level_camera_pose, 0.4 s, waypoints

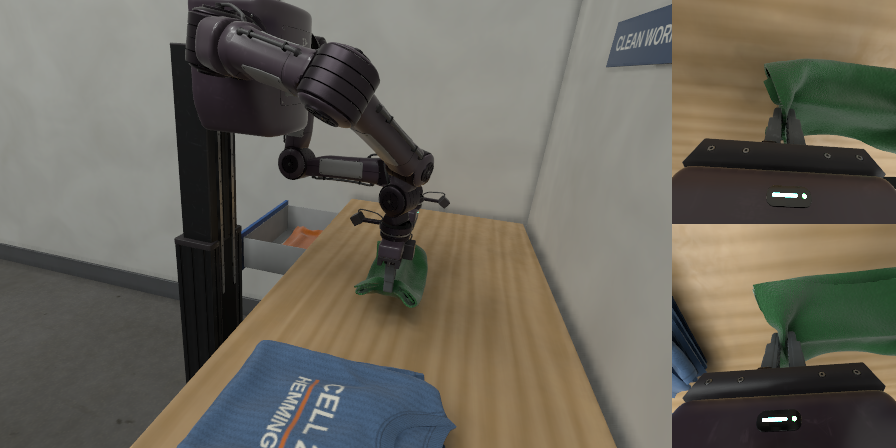R 149 448 813, 2 100 4, 30 -5 95, 10. L 214 449 1023, -2 100 -5, -29 -5 -96, 7. Base. Camera 1372, 2 36 93, 100 -7 0
R537612453502600504530495595010 L553612506498600495471495404007 B500500500

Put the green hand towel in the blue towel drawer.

R537612453501600504530496595006 L553612506498600496471495404005 B481520510
